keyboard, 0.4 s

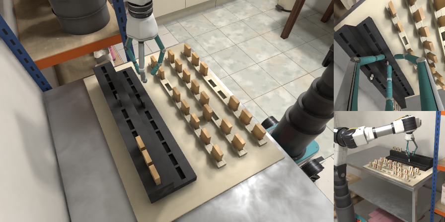R -90 498 502, -6 100 -4, 84 3 -54, 33, tips 0 -23 199, 20 11 199, -20 11 199. Base. Camera 1457, -4 81 58, 100 5 0

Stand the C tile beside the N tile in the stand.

> d3 f23 w89 e1
